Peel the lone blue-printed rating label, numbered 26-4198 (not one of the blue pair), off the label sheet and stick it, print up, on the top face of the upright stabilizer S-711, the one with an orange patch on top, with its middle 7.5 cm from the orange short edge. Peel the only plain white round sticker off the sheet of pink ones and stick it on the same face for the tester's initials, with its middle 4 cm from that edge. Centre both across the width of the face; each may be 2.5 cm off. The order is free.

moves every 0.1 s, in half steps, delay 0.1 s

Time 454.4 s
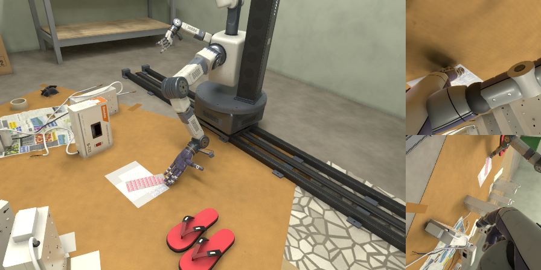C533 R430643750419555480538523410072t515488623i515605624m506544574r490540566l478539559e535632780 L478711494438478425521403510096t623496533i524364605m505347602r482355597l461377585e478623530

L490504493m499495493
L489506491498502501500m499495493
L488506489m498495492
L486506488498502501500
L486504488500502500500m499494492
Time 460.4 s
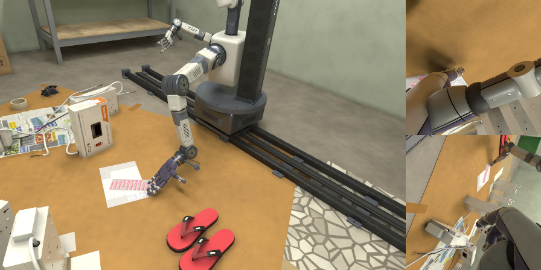C533 R430643750419555480538523410072t515488623i515605624m506544574r490540566l478539559e535632780 L458711476429478433522403508096t623496533i524364605m501348604r482355597l461377585e478620530

Lm501497496
Lm495494493
Lm493494493
Lm496495494
Lm497494492
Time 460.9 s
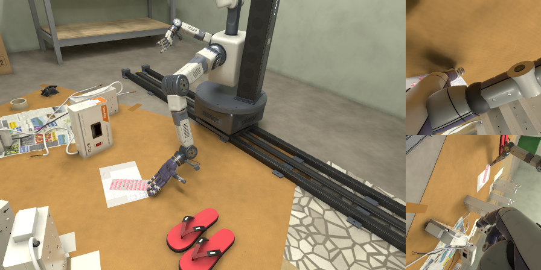C533 R430643750419555480538523410072t515488623i515605624m506544574r490540566l478539559e535632780 L458711475429478433523403508096t623496533i524364605m506348604r482355597l461377585e478620530

L501496502m496494492
L502490506
L495480521m497495492
L485470535500502500500m500495492
L472470547m502498497
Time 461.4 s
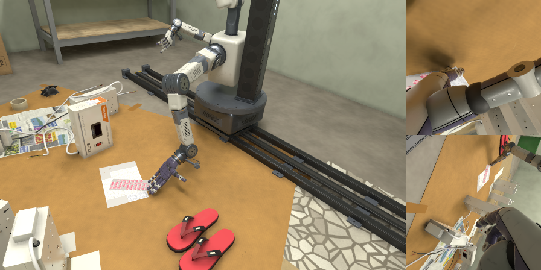C533 R430643750419555480538523410072t515488623i515605624m506544574r490540566l478539559e535632780 L458709477429478433522403508096t623496533i524364605m502344598r482355597l461377585e478617529

L463480555501502502500m503499499
L455490564m502500501
L450494567501502502500m501501501
L449496570m500503503
L449498573500502503500m500503503
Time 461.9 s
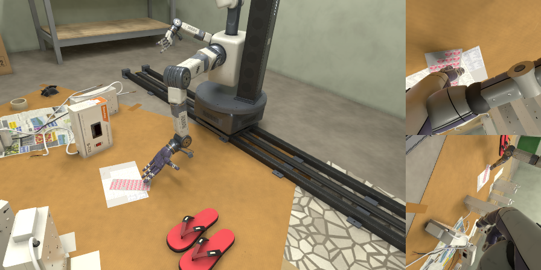C533 R430643750419555480538523410072t515488623i515605624m506544574r490540566l478539559e535632780 L449704492429478433523403507096t623496533i524364605m504344599r482355597l461377585e480609528

L449502573500502503500
L449508570
L450510567501502502500
L455512564
L460514555501502502500
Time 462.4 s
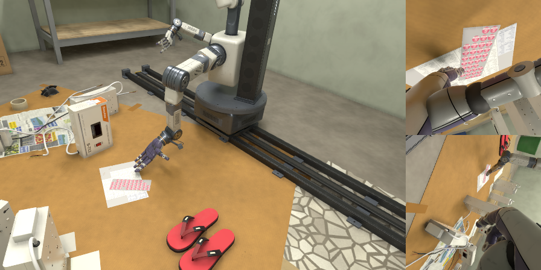C533 R430643750419555480538523410072t515488623i515605624m506544574r490540566l478539559e535632780 L435705510428477434525403507096t623496533i524364605m504347602r482355597l461377585e478612529

L469516546
L481516528
L491518511
L497518502
L500514500
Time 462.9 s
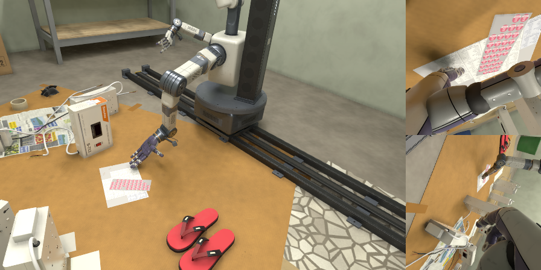C533 R430643750419555480538523410072t515488623i515605624m506544574r490540566l478539559e535632780 L429709519428477435525403506096t623496533i524364605m504347602r482355597l461377585e475619531

L502510499
L500506500
L499504498
L497502495m500498498
L495502493m501498498
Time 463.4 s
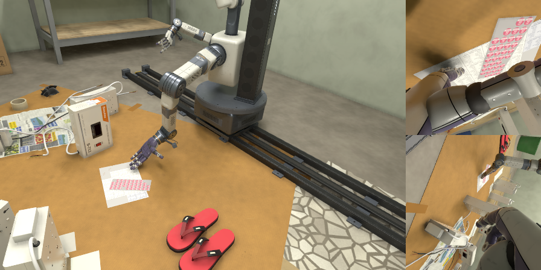C533 R430643750419555480538523410072t515488623i515605624m506544574r490540566l478539559e535632780 L428711519428477435525403506096t623496533i524364605m504348603r482355597l461377585e475621532

L493502493
L493502493m502497497
L493500493498500501500
L494500492m501495495
L493502490m501494493
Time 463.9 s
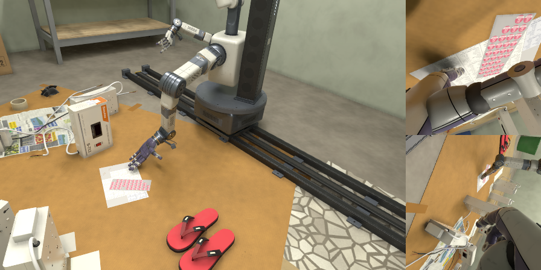C533 R430643750419555480538523410072t515488623i515605624m506544574r490540566l478539559e535632780 L427711517428477435526404506096t623496533i524364605m505348604r482355597l461377585e475620532

L492502489m500493491
L489504488m500493490
L487504485m501495492
L485506482m501495492
L482506478m502494492
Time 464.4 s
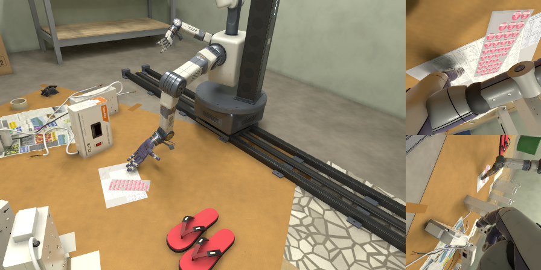C533 R431643750419554480538523410072t515488623i515605624m506544574r490540566l478539559e535632780 L425711515428477435526404505096t623496533i524364605m503347602r482355597l461377585e475620531

L478504476m504494492
L477504475m505494492
L478506472m506495492
L475506468m506495492
L474506467496500501500m506495492
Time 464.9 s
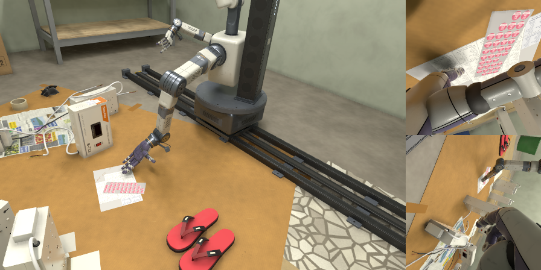C533 R431643750419554480538523410072t515488623i515605624m506544574r490540566l478539559e535632780 L420711509428477435526404505096t623496533i524364605m504346602r482355597l461377585e475619531

L473506468
L475506468
L475506468m501494492
L474506470m498494492
L475506471m496494492
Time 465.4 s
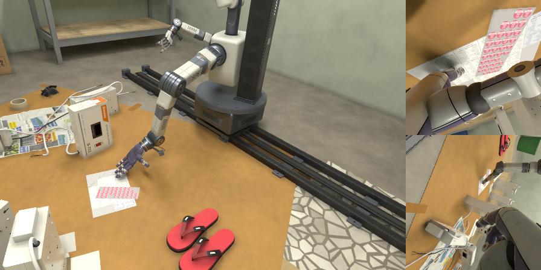C533 R431643750419554480538523410072t515488623i515605624m506544574r490540566l478539559e535632780 L413711501428476435526404506096t623496533i524364605m507347603r482355597l461377585e475620532

L475506471m495495492
L476506473
L477506475497500502500m500495492
L479506478m505496494
L485506482m509496495
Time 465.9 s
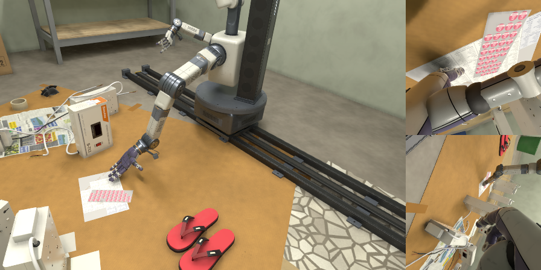C533 R431643750419554480538523410072t515488623i515605624m506544574r490540566l478539559e535632780 L407711494427476435526404506096t623496533i524364605m500346600r482355597l461377585e474622532

L488506486m513498498
L492504489m514502503
L495506493m512505506
Lm505505506
Lm493500502
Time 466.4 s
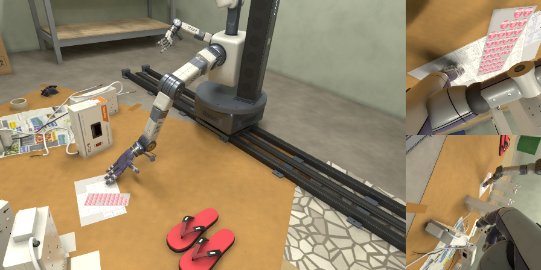C533 R430643750419555480538523410072t515488623i515605624m506544574r490540566l478539559e535632780 L405711491428475436527404506096t623496533i524364605m512348603r482355597l461377585e473623533

Lm489497498
Lm491496496
Lm496497496
L500500500m497494492
hold
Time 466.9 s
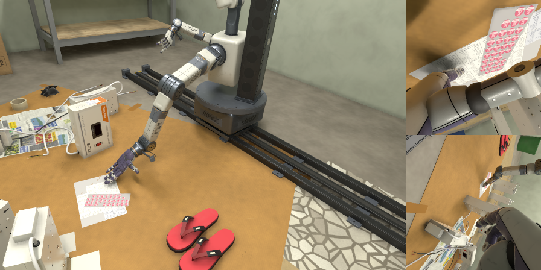C533 R430643750419555480538523410072t515488623i515605624m506544574r490540566l478539559e535632780 L404712491428475436527404507096t623496533i524364605m505349605r482355597l461377585e473624533

Lm497495492
Lm498495492
Lm499494492
Lm501494493
Lm503498498
Lm504501502
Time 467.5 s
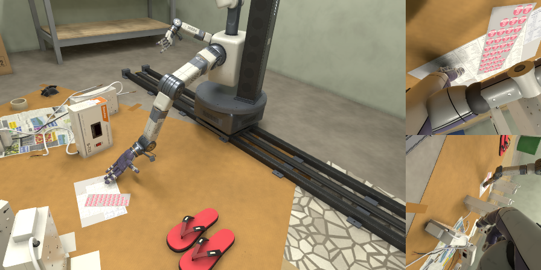C533 R430643750419555480538523410072t515488623i515605624m506544574r490540566l478539559e535632780 L404711491428474436527404508096t623496533i524364605m503346601r482355597l461377585e473624533

Lm505504505
Lm504505507
Lm502503505
Lm498498498
Lm497496495
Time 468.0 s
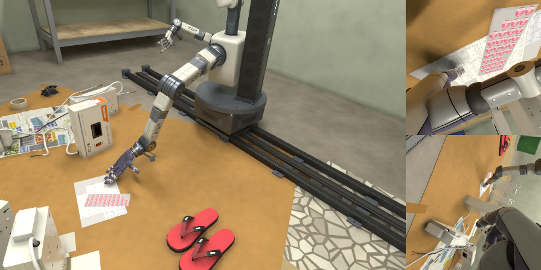C533 R430643750419555480538523410072t515488623i515605624m506544574r490540566l478539559e535632780 L404712491428475436527404507096t623496533i524364605m508352608r482355597l461377585e473624533

Lm497494493
Lm498494493
Lm499494493
Lm499494492
Lm499494492
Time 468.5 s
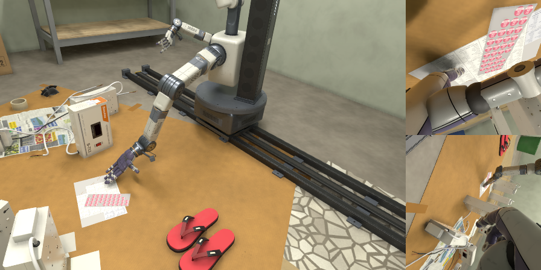C533 R430643750419555480538523410072t515488623i515605624m506544574r490540566l478539559e535632780 L404711491428475436527404507096t623496533i524364605m505347604r482355597l461377585e473624533

hold
Lm499494492
hold
hold
Lm499495492
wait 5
L503506505
L505506507
hold
L501504502m500494492
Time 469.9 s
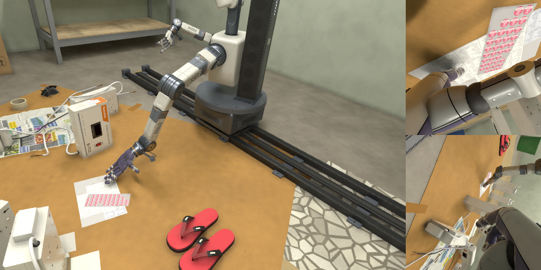C533 R430643750419555480538523410072t515488623i515605624m506544574r490540566l478539559e535632780 L405711491428474436527404508096t623496533i524364605m504347603r482355597l461377585e473624533

L497504500502500499500
L495504496m501494492
L492506496
L490506493m502495492
L487506492500498500500
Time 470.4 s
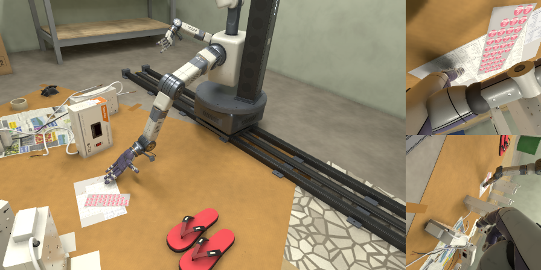C533 R431643750419554480538523410072t515488623i515605624m506544574r490540566l478539559e535632780 L404711491428475435527404507096t623496533i524364605m504346602r482355597l461377585e473623533

L486506490
L483506490
L481506487
L478506483498498501500m500494492
L476506483
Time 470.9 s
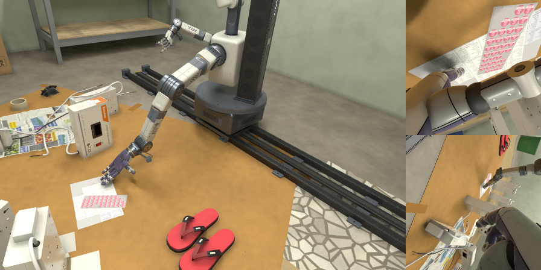C533 R431643750419555480538523410072t515488623i515605624m506544574r490540566l478539559e535632780 L400711488428476435527404506096t623496533i524364605m505346602r482355597l461377585e473625534

L473508482498498501500m499495492
L471508479m499495492e483522517
L469508480498498501500e481526518
L468506479m501496494
L468508479497496500500m502498497
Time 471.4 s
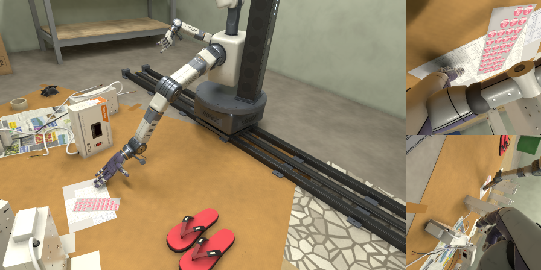C533 R431643750419555480538523410072t515488623i515605624m506544574r490540566l478539559e535632780 L394711483429475434527404507096t623496533i524364605m503345600r482355597l461377585e470628536

L468506479m503498499
L469506480m504502504
L472506481500498500500m503503504
L475506481m501501502
L477502482498498501500m499498498
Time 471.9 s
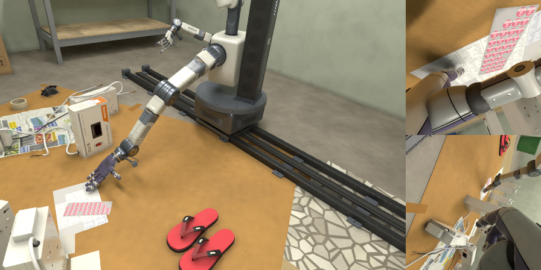C533 R430643750419555480538523410072t515488623i515605624m506544574r490540566l478539559e535632780 L386712477431475433527404508096t623496533i524364605m507349605r482355597l461377585e467635540

L482500485m496496495
L483502490m495495492
L487502492m494495492
L490502493m495494491
L492504496m498494492
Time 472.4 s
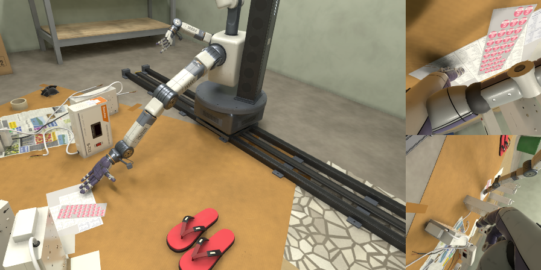C533 R430643750419555480538523410072t515488623i515605624m506544574r490540566l478539559e535632780 L381711473431474432527404509096t623496533i524364605m502347602r482355597l461377585e465642545

L494504499m501495495
Lm505500502
L498506501500498500500m508503505
Lm510502503
Lm509500500
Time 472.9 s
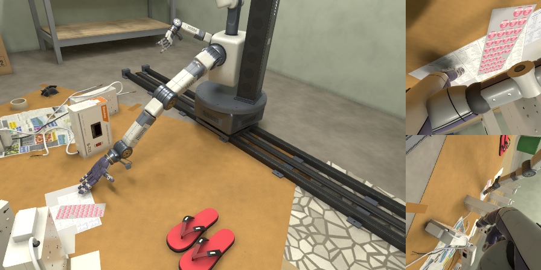C533 R430643750419555480538523410072t515488623i515605624m506544574r490540566l478539559e535632780 L380711473431475432527404508096t623496533i524364605m504348604r482355597l461377585e465643546

Lm503497496
Lm496494492
Lm489494492
Lm485494492
Lm485495492
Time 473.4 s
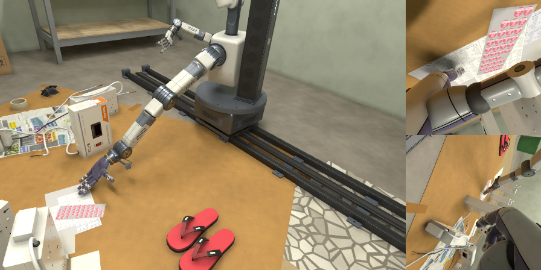C533 R430643750419555480538523410072t515488623i515605624m506544574r490540566l478539559e535632780 L380711472432474432527404509096t623496533i524364605m505348604r482355597l461377585e465644546

Lm488495492
Lm497495492
Lm507494492
Lm515495492
Lm515497494
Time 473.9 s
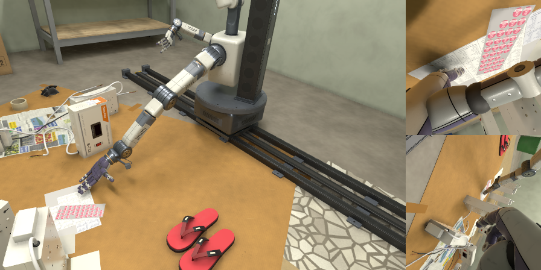C533 R431643750419554480538523410072t515488623i515605624m506544574r490540566l478539559e535632780 L380711472432474432527404509096t623496533i524364605m497346600r482355597l461377585e465644546

Lm515498496
Lm515499499
Lm511506507
Lm504506508
Lm492505508
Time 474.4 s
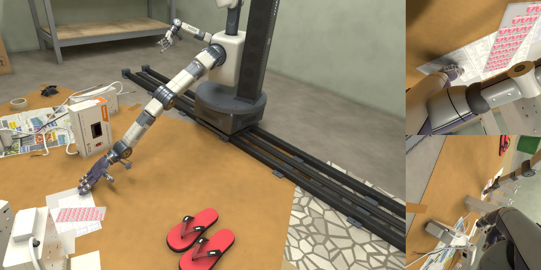C533 R430643750419555480538523410072t515488623i515605624m506544574r490540566l478539559e535632780 L380712473432474431527404509096t623496533i524364605m516350604r482355597l461377585e465644546

Lm489498499
Lm492495495
Lm497495494
hold
Lm499497495
Lm498495494
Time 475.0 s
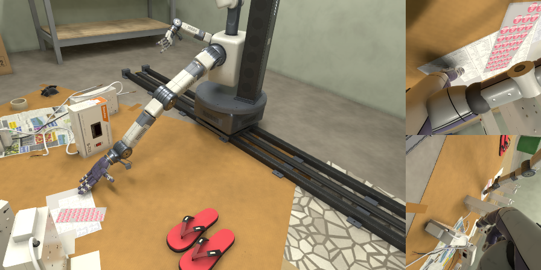C533 R430643750419555480538523410072t515488623i515605624m506544574r490540566l478539559e535632780 L380711473432474432527404509096t623496533i524364605m505348604r482355597l461377585e465644546

Lm498494493
Lm498494493
Lm499494493
hold
Lm500495493
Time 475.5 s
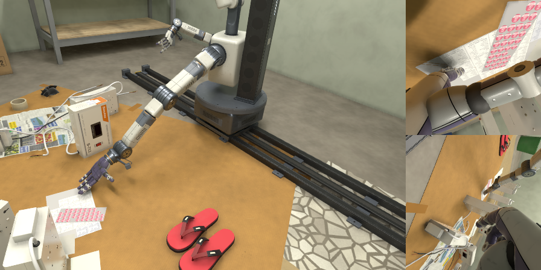C533 R430643750419555480538523410072t515488623i515605624m506544574r490540566l478539559e535632780 L380711472432474432527404510096t623496533i524364605m504346602r482355597l461377585e465644546

Lm500496494
Lm501496494
Lm501496494
Lm501496495
L502502503
L503494505m500497498
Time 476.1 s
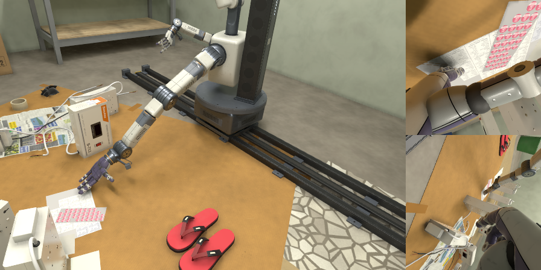C533 R430643750419555480538523410072t515488623i515605624m506544574r490540566l478539559e535632780 L380711472432474432527404510096t623496533i524364605m505347601r482355597l461377585e465644546

L514484502m500499499
L529474496500498500500m499500500
L544474486500494500500m499501502
L554484479499492498500
L556496475499492498500m500501501
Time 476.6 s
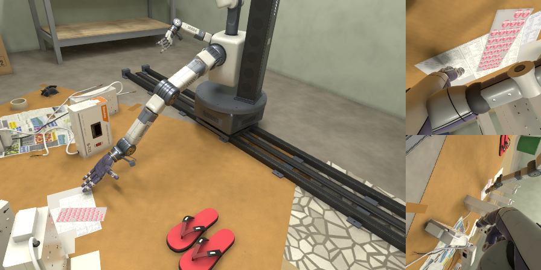C533 R430643750419554480538523410072t515488623i515605624m506544574r490540566l478539559e535632780 L387707471434474430527404510096t623496533i524364605m504345601r482355597l461377585e467634540

L556502475499492498500
L551508479499494498500
L545512480500494497500
L532516487
L515518494
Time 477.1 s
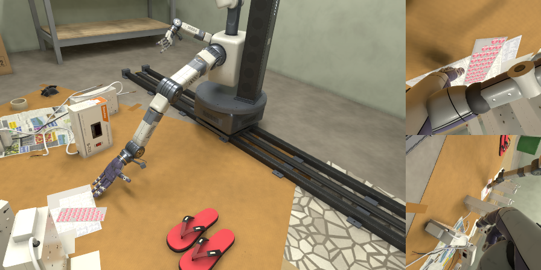C533 R430643750419555480538523410072t515488623i515605624m506544574r490540566l478539559e535632780 L400708466437475426524404512096t623496533i524364605m504346601r482355597l461377585e471629536

L502518499
L498514501
L500508500
L500506500
L499504498500498500500m501500500
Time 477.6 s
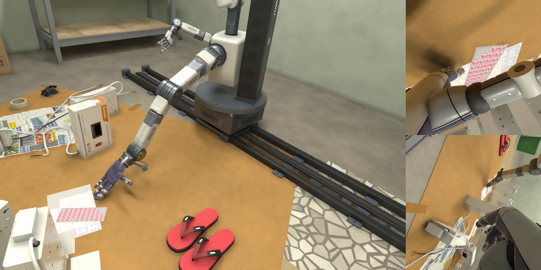C533 R430643750419555480538523410072t515488623i515605624m506544574r490540566l478539559e535632780 L401711465438475426524404512096t623496533i524364605m504347602r482355597l461377585e471632537

L496502498
L493502497m502498498
L492500496m502497496
L491502494m501496495
L489502495498500501500m500495494
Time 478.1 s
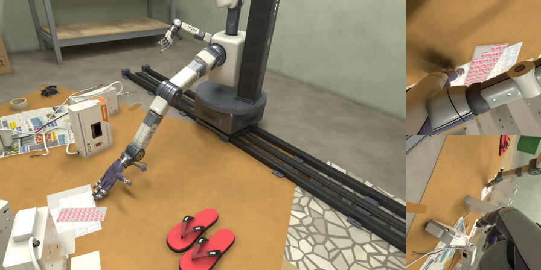C533 R430643750419555480538523410072t515488623i515605624m506544574r490540566l478539559e535632780 L400711465438475425524404512096t623496533i524364605m505347603r482355597l461377585e470634537

L489504495m498495494
L489504495m497496494
L488506494m496496495
L487506495m496497495
L488506496m497497496
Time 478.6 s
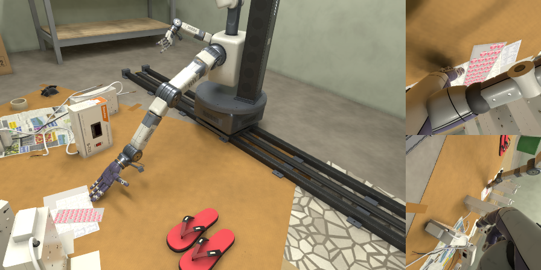C533 R430643750419555480538523410072t515488623i515605624m506544574r490540566l478539559e535632780 L397711463438474426525404513096t623496533i524364605m503346601r482355597l461377585e470637539

L488504496m498497497
L489504495m501497497
L489504495500498503500m503497497
L489506495m505498498
L489504495m506498497
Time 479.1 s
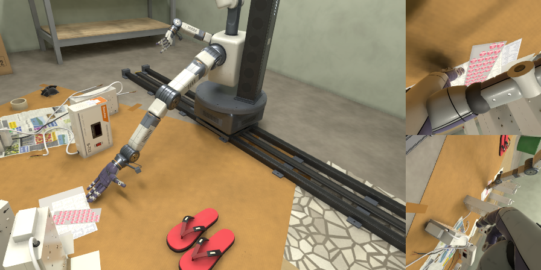C533 R431643750419555480538523410072t515488623i515605624m506544574r490540566l478539559e535632780 L394711461439474425526404513096t623496533i524364605m504346602r482355597l461377585e469641541

L489504495m505496494
L488504494m503495492
L488504494m499494492
L488504494m495494492
L489506495m491494492
